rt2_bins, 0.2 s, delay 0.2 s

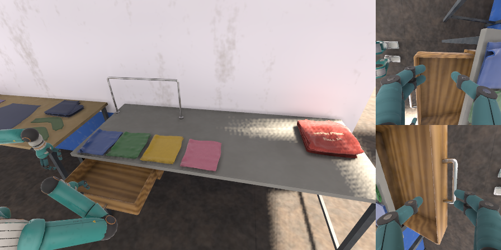R 413 -128 823, 46 1 -89, -89 -1 -46, 61, tips 0 -40 146, 12 39 147, -12 39 146. L 519 116 912, 17 0 -98, 98 1 17, 50, tips 0 34 145, 12 -33 147, -12 -33 147. Base. Camera -77 -881 1683, 80 24 -55, 25 -97 -6

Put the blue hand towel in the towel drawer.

0 146 134 142 128 144 128 116 128 127 128 128 129 128 128 129 128 137 124 125 128 132 128 140 128 129 128 128 127 128 128 127 128 128 128 128
